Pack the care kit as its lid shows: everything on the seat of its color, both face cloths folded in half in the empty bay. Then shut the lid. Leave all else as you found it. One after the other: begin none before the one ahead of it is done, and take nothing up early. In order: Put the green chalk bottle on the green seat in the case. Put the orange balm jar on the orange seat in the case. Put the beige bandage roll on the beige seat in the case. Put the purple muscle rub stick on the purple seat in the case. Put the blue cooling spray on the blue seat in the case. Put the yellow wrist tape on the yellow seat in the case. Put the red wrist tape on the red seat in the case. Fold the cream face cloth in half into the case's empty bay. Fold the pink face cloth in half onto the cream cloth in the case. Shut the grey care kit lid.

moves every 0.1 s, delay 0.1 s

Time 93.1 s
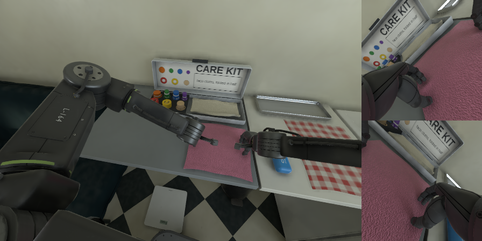C546 R564625332501600503521497598037t512511604i520562606m505561606r491534556l482533550e614547267 L516625341501600503480503402036t512488604i520441606m505438606r492466556l482467550e442549325 E516546

Ri500493500m500494500 Li500508499m500507499
Ri500493500m500494500 Li500508499
Ri500493500m500495500 Lm500505500
Ri499491499m500493499 Li499506500m500505500
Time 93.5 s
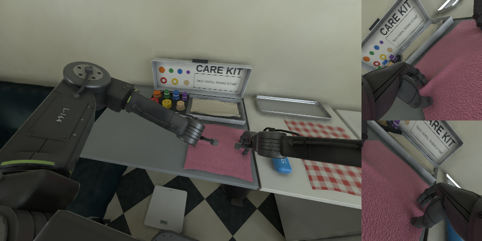C546 R564625332501600503521497598033t512511605i521557606m505555606r491534556l482533550e614547267 L515625341501600503480503402030t512489604i520448606m506444605r492466556l482467550e442549325 E516546

Ri499496499m500493499 Li499506500m500505500
Rm500494500 Li500507499m500506499
Rm500494500 Li500509499m500507499
Rm500494499 Li499504499
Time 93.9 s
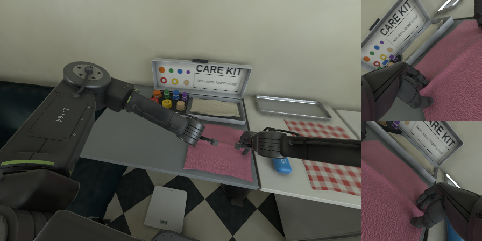C546 R564625331501600503521497598029t512511605i520555606m505549606r491534556l482533550e614547266 L516625341501600503480503402027t512489604i521451606m506448606r492466556l482467550e442549325 E516546

Rt501504499i500497499m500497498 Lm499506500
Rt501513498i499493498m499494497r500500499 Lm500505500
Rt502522496i499489497m499491495r500500497l501500498 Lm500506500
Rt502527494i498487496m499489495 Lt501492499i499506498m500504498r500500499
